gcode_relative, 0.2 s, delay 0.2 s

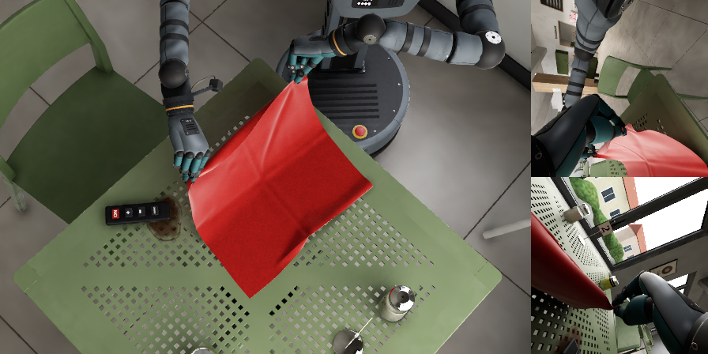R 544 -452 919, 60 -22 -77, 74 51 44, 0, tips 11 42 124, 20 51 126, 6 45 63, -10 43 56, -22 42 51. L 314 -207 924, 47 -33 -82, 57 82 -1, 0, tips 15 -43 126, 16 -55 127, 6 -45 63, -10 -43 56, -22 -41 51. Camera 1123 -352 2541, -33 4 -94, 4 100 2

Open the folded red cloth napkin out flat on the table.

T1 G91 G1 X-18.0 Y-16.3 Z-25.3 A-0.6 B2.0 C0.5 S0.3
T2 G91 G1 X-18.2 Y-16.8 Z-25.5 A0.8 B0.7 C-2.2 S0.0
